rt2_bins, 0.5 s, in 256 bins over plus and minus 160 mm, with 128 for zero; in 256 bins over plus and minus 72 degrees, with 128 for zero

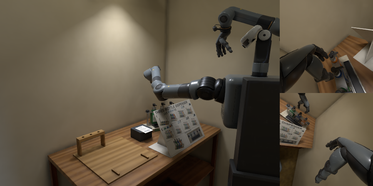R 387 118 620, -7 -39 -92, 89 39 -23, 96, tips 17 -13 122, 29 106 123, 6 107 125, -18 107 121. L 569 547 267, -3 -10 -99, -78 63 -4, 54, tips 17 -12 124, 27 -82 125, 6 -82 124, -13 -40 66. Base. Camera -967 268 653, 93 29 -23, 29 -96 -1

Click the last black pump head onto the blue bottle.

0 128 128 128 128 128 128 0 128 128 128 128 128 128 128 128 128 128 128 128 134 130 163 128 128 128 69 128 130 128 128 126 128 128 126 128 128 128 128 128 128 128
